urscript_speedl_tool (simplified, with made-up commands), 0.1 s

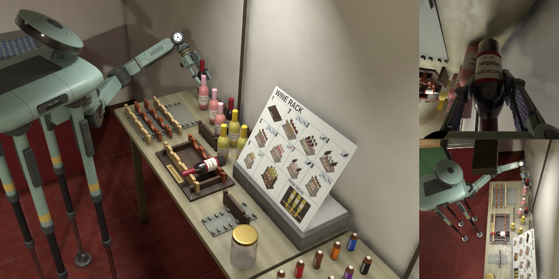R -23 1102 1977, 54 71 -45, 64 0 76, 49. Base. Camera 1238, 1 60 80, 100 -1 0

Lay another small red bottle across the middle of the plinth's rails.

speedl(in_tool([0.000, 0.000, 0.000, 0.00, 0.00, 0.00]), a=5)
rq_move(174)
set_base([0.000, 0.000, 0.00])
